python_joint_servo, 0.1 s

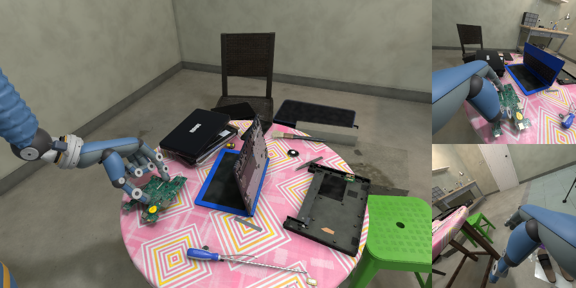R joints 114 35 -5 133 -33 74 46, 556 -321 596, 50 66 -57, 78 -62 -4, 154, tips 26 -17 196, 37 167 199, 7 168 200, -22 168 194. L joints 147 -9 8 141 16 47 56, 601 181 748, 44 -44 -78, -71 -70 0, 38, tips 26 -32 198, 27 -124 200, 11 -70 105, -19 -66 93. Torso joints 19. Camera 659 -382 1298, 19 76 -62, 95 -30 -7
right.servo_j([1.990, 0.619, -0.081, 2.322, -0.583, 1.299, 0.797])
right.gripper.move(0.154)
right.move_thumb(0.026, -0.017, 0.196)
right.move_index(0.037, 0.167, 0.199)
right.move_middle(0.007, 0.168, 0.200)
right.move_ring(-0.022, 0.168, 0.194)
left.servo_j([2.559, -0.164, 0.145, 2.468, 0.274, 0.813, 0.969])
left.gripper.move(0.038)
left.move_thumb(0.026, -0.032, 0.198)
left.move_index(0.027, -0.124, 0.200)
left.move_middle(0.011, -0.070, 0.105)
left.move_ring(-0.019, -0.066, 0.093)
torso.move(0.019)

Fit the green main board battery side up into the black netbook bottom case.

right.servo_j([1.990, 0.618, -0.080, 2.322, -0.582, 1.299, 0.797])
left.servo_j([2.578, -0.161, 0.146, 2.471, 0.274, 0.798, 0.965])
left.gripper.move(0.024)
left.move_thumb(0.027, -0.046, 0.195)
left.move_index(0.028, -0.110, 0.198)
left.move_middle(0.011, -0.071, 0.103)
left.move_ring(-0.019, -0.067, 0.091)
